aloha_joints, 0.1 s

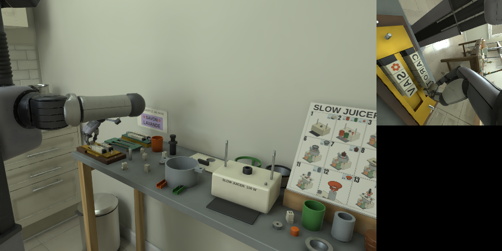R joints 87 34 83 94 -61 -71 -117, 443 13 899, 28 28 -92, -93 32 -18, 6, tips 13 26 104, 13 52 105, 6 37 53, -8 36 47. Torso joints 770. Base. Camera -530 -792 1331, 91 30 -28, 32 -95 2
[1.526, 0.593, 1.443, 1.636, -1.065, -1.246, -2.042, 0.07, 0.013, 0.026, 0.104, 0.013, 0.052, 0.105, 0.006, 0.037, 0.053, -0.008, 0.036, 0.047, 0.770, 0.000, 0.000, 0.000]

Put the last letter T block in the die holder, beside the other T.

[1.521, 0.597, 1.438, 1.638, -1.067, -1.245, -2.054, 0.00, 0.014, 0.040, 0.099, 0.015, 0.039, 0.100, 0.006, 0.037, 0.053, -0.008, 0.035, 0.047, 0.770, 0.000, 0.000, 0.000]
